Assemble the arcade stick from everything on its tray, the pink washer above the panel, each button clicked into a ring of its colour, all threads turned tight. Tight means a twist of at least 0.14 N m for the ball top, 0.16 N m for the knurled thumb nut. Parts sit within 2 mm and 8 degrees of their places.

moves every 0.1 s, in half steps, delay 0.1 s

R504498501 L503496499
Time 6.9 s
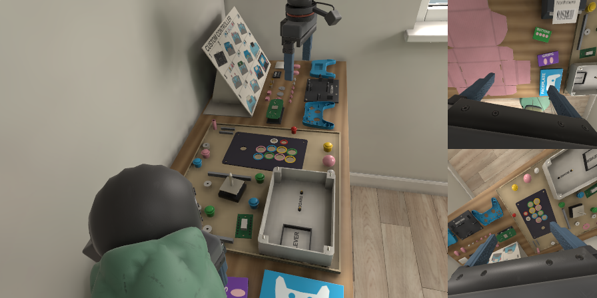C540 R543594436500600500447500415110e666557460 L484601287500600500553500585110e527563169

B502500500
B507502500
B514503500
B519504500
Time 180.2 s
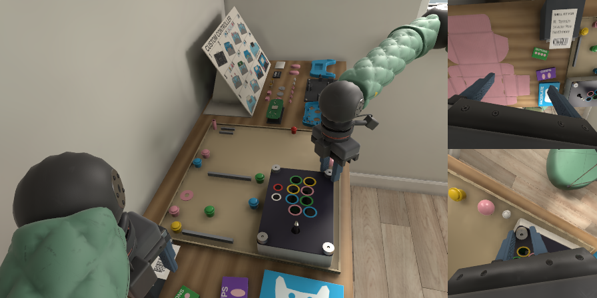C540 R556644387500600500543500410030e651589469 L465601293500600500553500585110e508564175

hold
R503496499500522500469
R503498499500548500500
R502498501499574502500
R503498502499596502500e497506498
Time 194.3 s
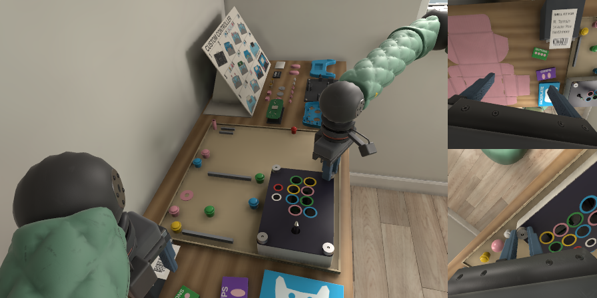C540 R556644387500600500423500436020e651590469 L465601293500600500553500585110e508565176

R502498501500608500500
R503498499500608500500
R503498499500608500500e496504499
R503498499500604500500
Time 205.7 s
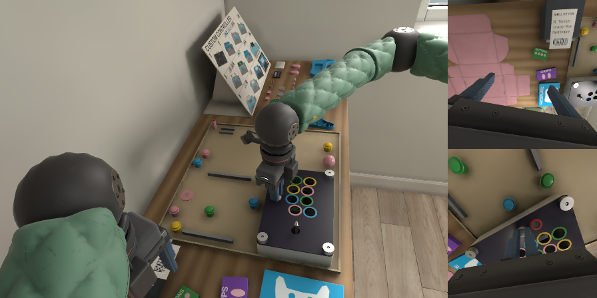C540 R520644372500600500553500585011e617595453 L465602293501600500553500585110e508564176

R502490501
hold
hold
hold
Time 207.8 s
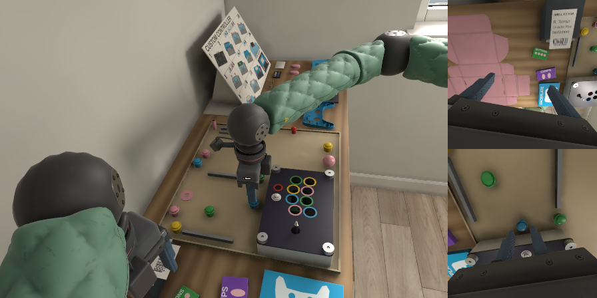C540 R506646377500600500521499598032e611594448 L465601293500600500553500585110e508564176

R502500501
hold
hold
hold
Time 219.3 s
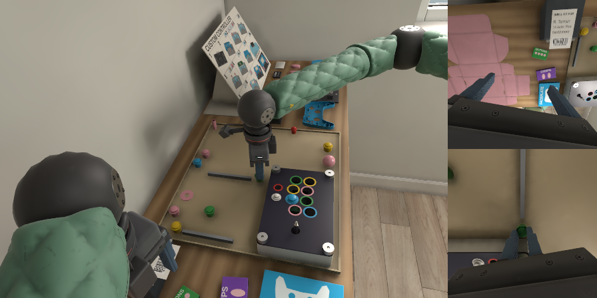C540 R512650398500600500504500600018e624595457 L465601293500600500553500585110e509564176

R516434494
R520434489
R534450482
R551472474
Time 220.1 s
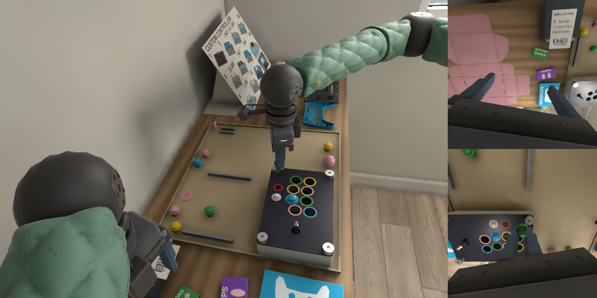C540 R526633390500600500504500600018e630589461 L465601293500600500553500585110e509564176

R537512481
R521512490
R509508497
R506504499
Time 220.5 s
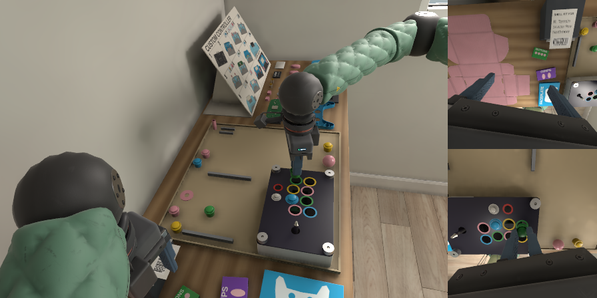C540 R534636385500600500504500600018e634589463 L465601293500600500553500585110e509565176

R503500499
hold
hold
R503502499
R503508499
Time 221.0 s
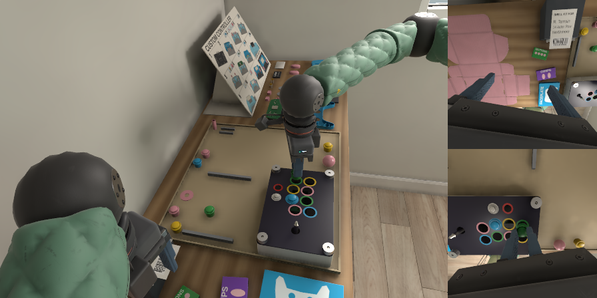C540 R535637385500600500504500600018e634590463 L465601293500600500553500585110e508565176

R502508501
R502506501
R503506499
R504506501
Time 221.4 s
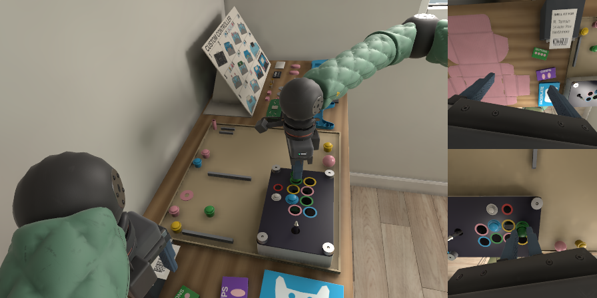C540 R534639385500600500504500600018e634591463 L465601293500600500553500585110e508565176

R504506501
R502504501
R502502501
R502502501
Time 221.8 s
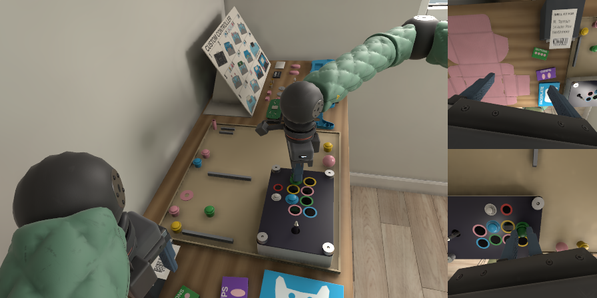C540 R535641385500600500503500600018e634592463 L465601293500600500553500585110e509565176

hold
hold
hold
R503504499
R503510499
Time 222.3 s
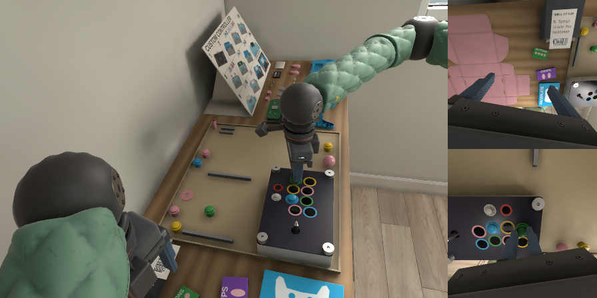C540 R535642385500600500503500600018e634592463 L465601293500600500553500585110e508565176

R502514501
R502516501
R503518499
R503524499
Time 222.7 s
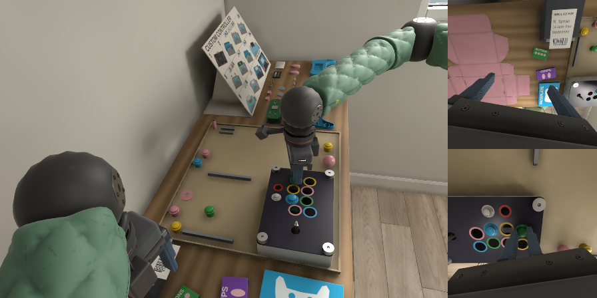C540 R535644385500600500504500600018e634594463 L465601293500600500553500585110e508565176

R503526499
hold
R503518499
R503508499
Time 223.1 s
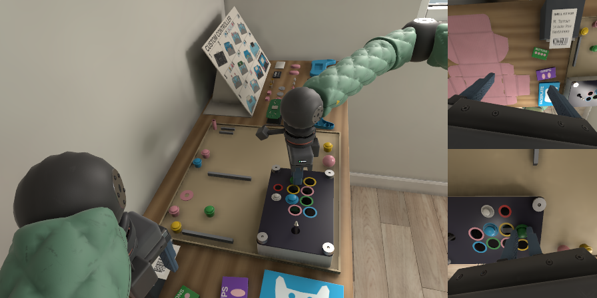C540 R535644385500600501504499600019e634594463 L465601293500600500553500585110e508565176

R503502499
R503494499
hold
R503492499
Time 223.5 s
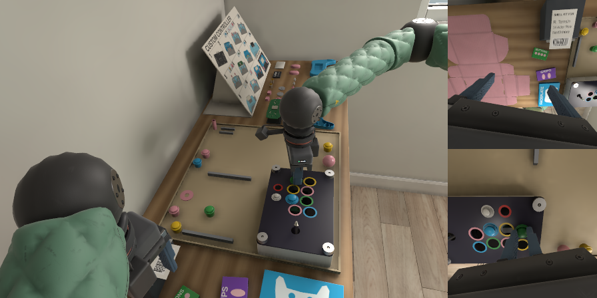C540 R535644385500600500504500600019e634594463 L465602293501600500553500585110e508565176

hold
hold
R503492499499500502510
R503492499499500502506
hold
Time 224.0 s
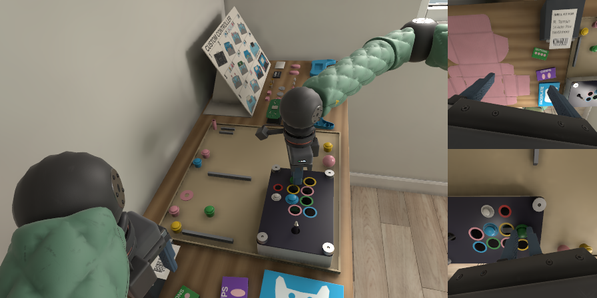C540 R535644385500600500504500600026e634594463 L465601293500600500553500585110e509565176

hold
R502498501
R502488501
R507478505500500500507
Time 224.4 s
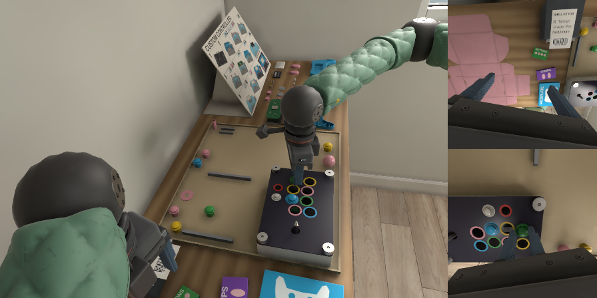C540 R535644385500600500504500600025e634594463 L465601293500600500553500585110e509565176

R518474520
R530476537
R543480554
R553488565e565492525
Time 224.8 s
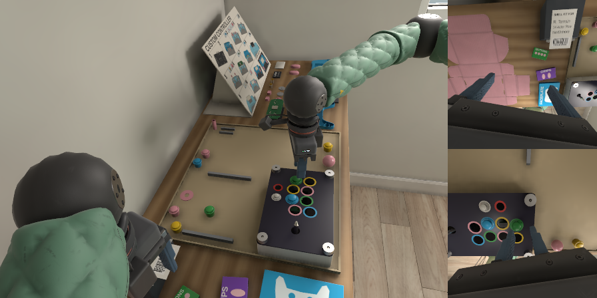C540 R538639389500600500504500600032e639592465 L465601293500600500553500585110e508565176

R557494573
R556498570
R555504569
R553508568
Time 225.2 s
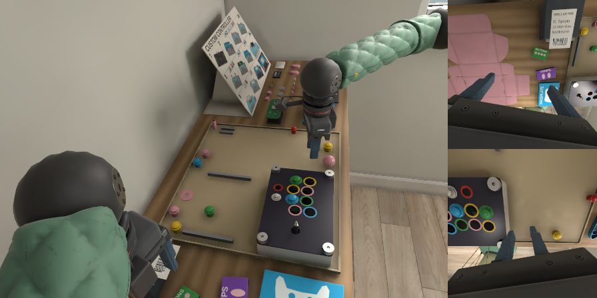C540 R550638404499600500503500600032e657590471 L465601293500600500553500585110e509565176

R555514569
R553520565
R545522555e556508507
R533522540e537502503
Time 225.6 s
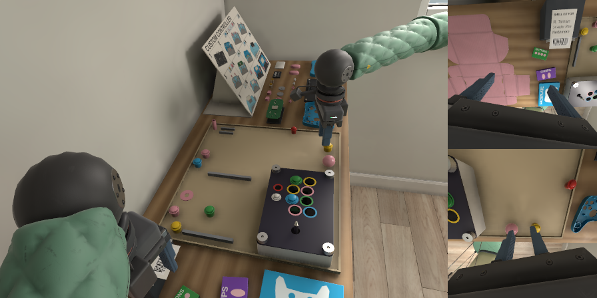C540 R561641419500600500503500600032e675592474 L465601293500600500553500585110e509565176

R519520522
R509516511
R505508503
R503504502
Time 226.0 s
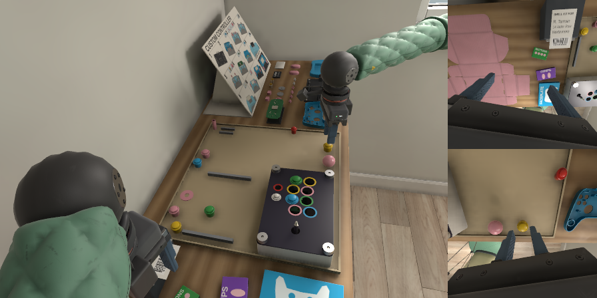C540 R565646425500600500503500600032e682592475 L465601293500600500552500585110e509564176

hold
hold
hold
R502506497
R502516497
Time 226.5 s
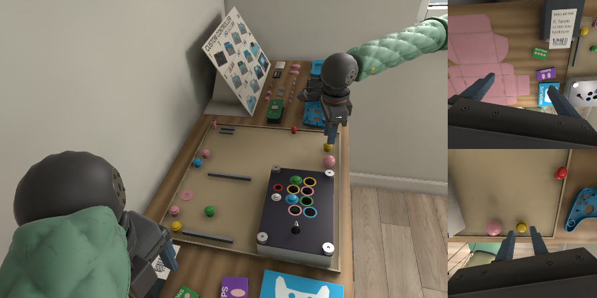C540 R566647425500600500504500600032e682592475 L465601293500600500553500585110e508564176

R501520498
R502516501
R503510499
R503506499
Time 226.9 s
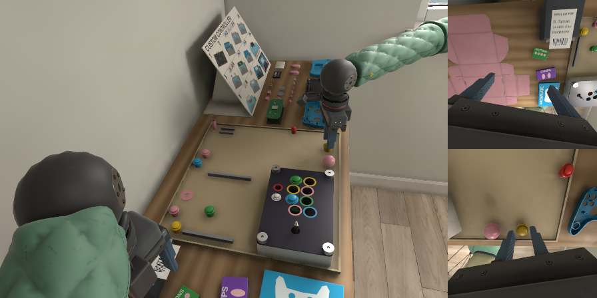C540 R566651425500600500504500600032e682594475 L465601293500600500553500585110e508564176

hold
R501500498
R501500498500500500468
hold
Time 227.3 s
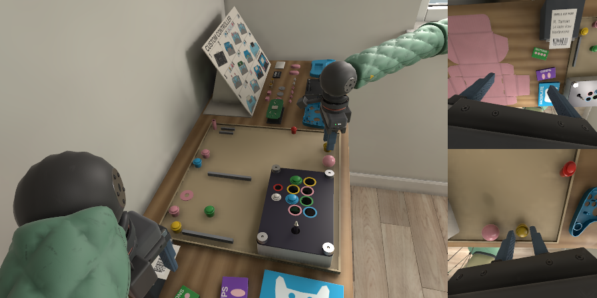C540 R566652425500600500504500600032e682595475 L465601293500600500553500585110e509564176

hold
hold
hold
hold
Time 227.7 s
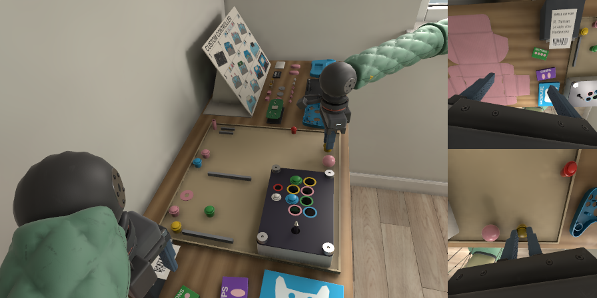C540 R566653425500600500504500600018e682595475 L465601293500600500553500585110e508564176

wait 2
R501486498
R497474493
R490464479
R483458464
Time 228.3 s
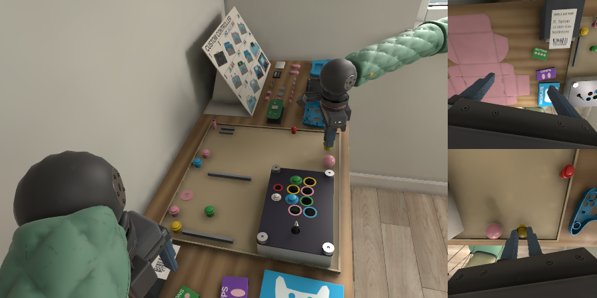C540 R565649424500600500504500600018e681594475 L465601293500600500553500585110e509564176

R475458452
R470462441
R467466434e426492488
R467470431e421488485
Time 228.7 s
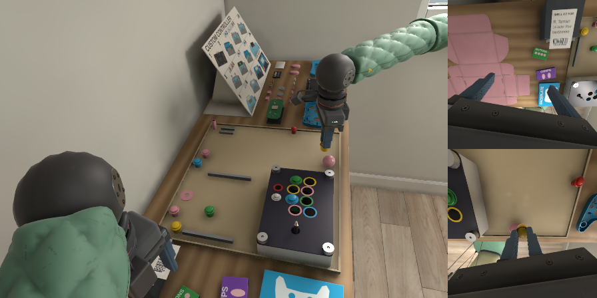C540 R559641412500600500504500600018e671592474 L465601293500600500553500585110e508564176

R465474430
R465478430
R464480432
R466486433
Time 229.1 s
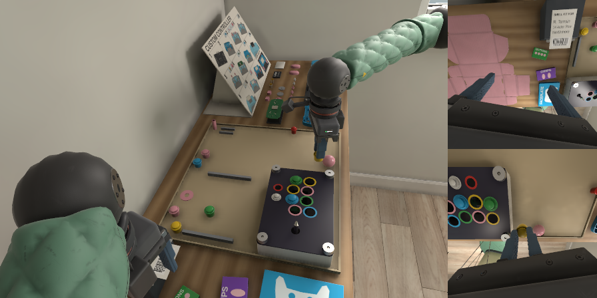C540 R550636397500600500503500600018e655590471 L465601293500600500553500585110e508565176

R470494441
R474500449
R485506465
R494510484
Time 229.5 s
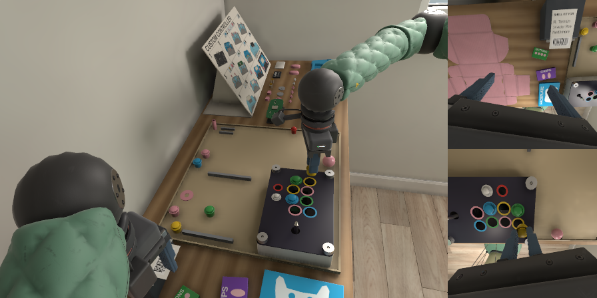C540 R543635384500600500504500600018e641590466 L465601293500600500553500585110e508565176

R499508494
R501504498
R503500499
hold
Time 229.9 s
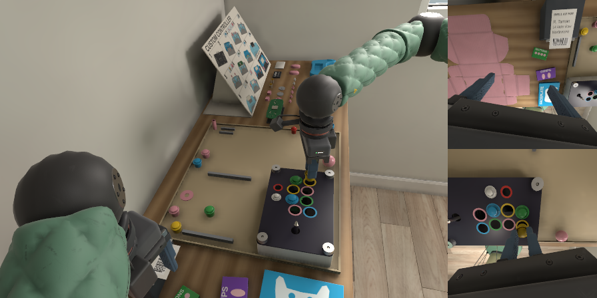C540 R543638383500600500504500600018e639591465 L465601293500600500553500585110e508565176

hold
hold
R503502499
R503506499
R502508501
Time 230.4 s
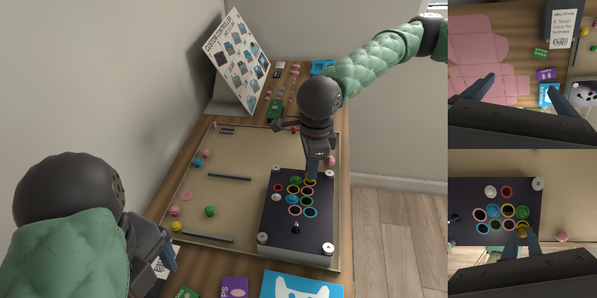C540 R543638383500600500503500600018e639591465 L465601293500600500552500585110e509565176

R502508501
R503506499
R503504499
R503506499
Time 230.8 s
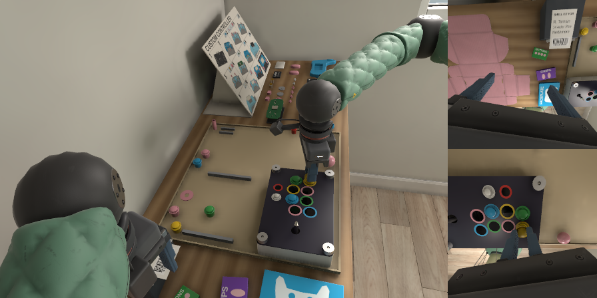C540 R543640383500600500504500600018e639593465 L465601293500600500553500585110e508565176

R502506501
R503506499
hold
hold
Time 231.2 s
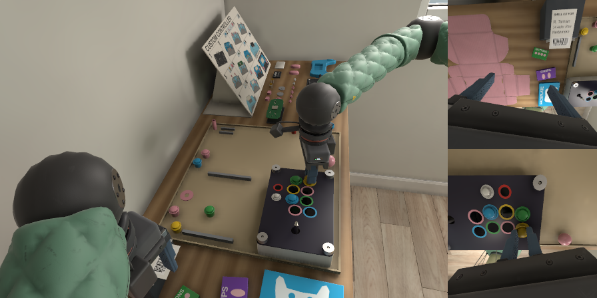C540 R543642383500600500504500600018e639593465 L465601293500600500553500585110e508565176

hold
R503504499e493504495
R503512499e493506495
R503516499e493512495
R502518501e493518495
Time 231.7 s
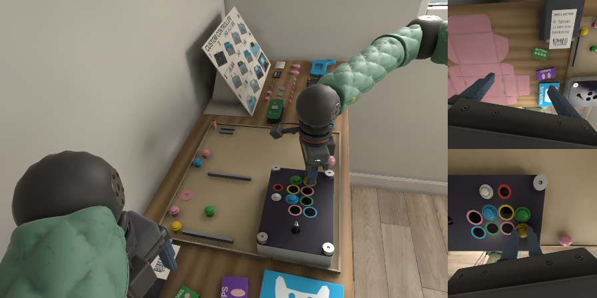C540 R543643383500600500504500600018e639593465 L465601293500600500553500585110e508564176

R502518501e493514495
R502524501
R503526499
hold
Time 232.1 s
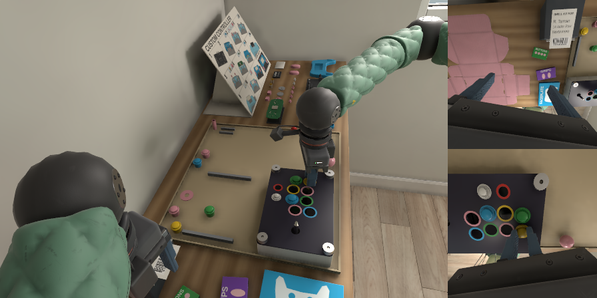C540 R543644383500600500504500600019e639594465 L465601293500600500553500585110e508564176

R503518499
R503510499
R503502499
R503496499
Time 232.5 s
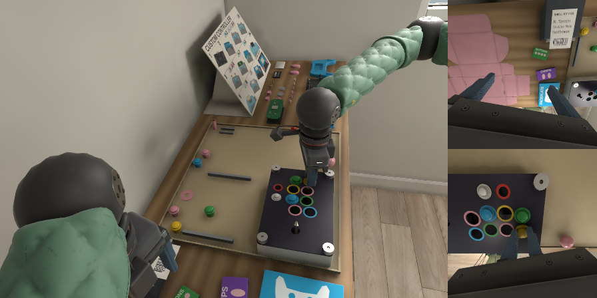C540 R543644383500600500504500600019e639594465 L465602293501600500553500585110e508565176

R503494499
hold
hold
hold
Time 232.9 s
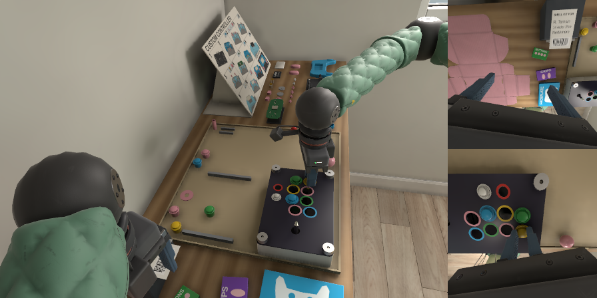C540 R543644383500600500504500600019e639594465 L465601293500600500553500585110e508564176

hold
R503494499500500500510
R503494499500500500506
hold
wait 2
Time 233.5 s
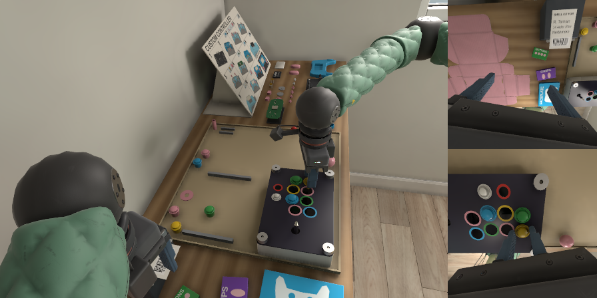C540 R543644383500600500504500600029e639594465 L465601293500600500553500585110e509564175

R502498501
R502492501
R500482500
R485476497500498500507
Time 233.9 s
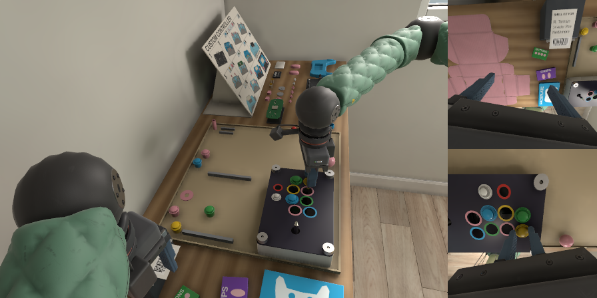C540 R543643383500600500504500600025e639593465 L465601293500600500553500585110e508564176

R463478494500496500500
R439480490500494500500
R421484488499494502500
R408486486499494502500
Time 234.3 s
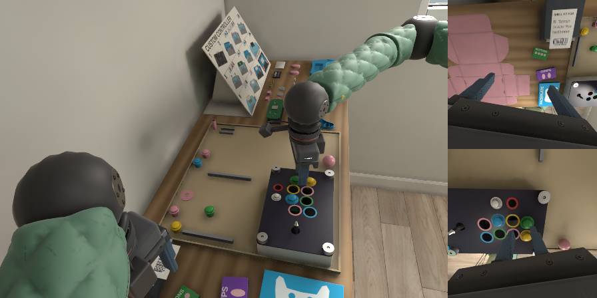C540 R535639382501600500501500600032e632592461 L465601293500600500552500585110e509564175

R406490485502494501500
R406494485502492501500
R409498484501492503500
R411502485499492502500e426502445
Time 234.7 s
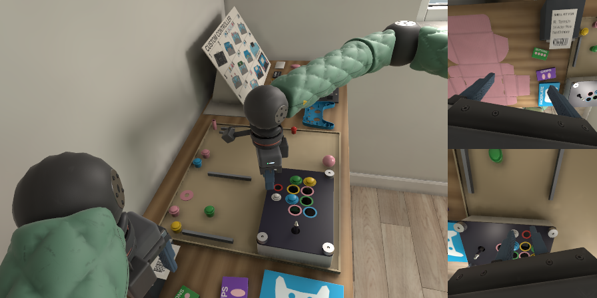C540 R513638378501600500496500600032e616591452 L465601293500600500553500585110e508564176

R408508486499492502500e425502439
R410514487501494503500 Le493504514
R409518484501494503500
R423522489502494501500
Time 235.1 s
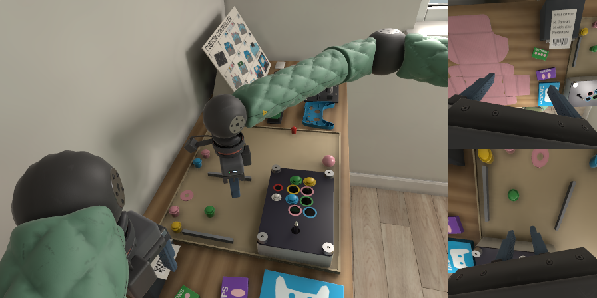C540 R492639375500600500490500599032e601590441 L465601293500600500553500585110e508564176

R439518490502494501500
R463520494
R484516499
R494510501
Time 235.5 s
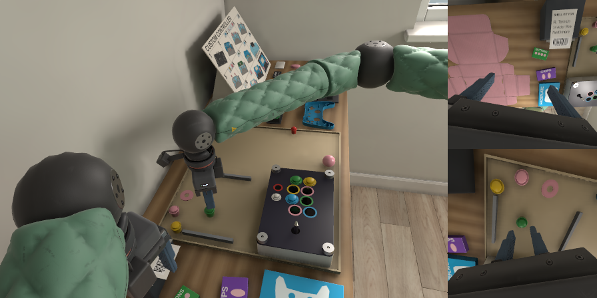C540 R478645373501600500486500599032e591592431 L465601293500600500553500585110e508564176

R499504502
R501500498
R503498499
hold
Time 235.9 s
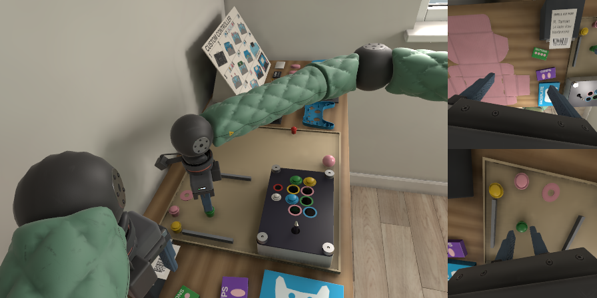C540 R477647373500600500486500599032e591593430 L465601293500600500553500585110e509564176

hold
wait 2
R504506501
R506514499
R506518499
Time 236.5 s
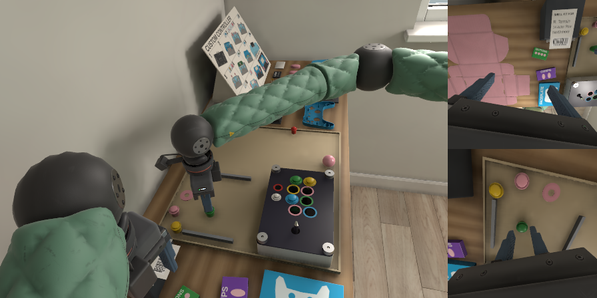C540 R477648373500600500486500599032e591594430 L465601293500600500553500585110e508564176

R503516499
R503512499
R503506499
R504504501
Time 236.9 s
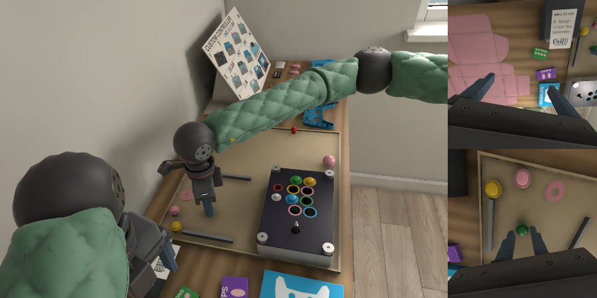C540 R478652372500600500486500599032e591596430 L465601293500600500553500585110e508564176

hold
R502498501
R502496501500500500468
hold
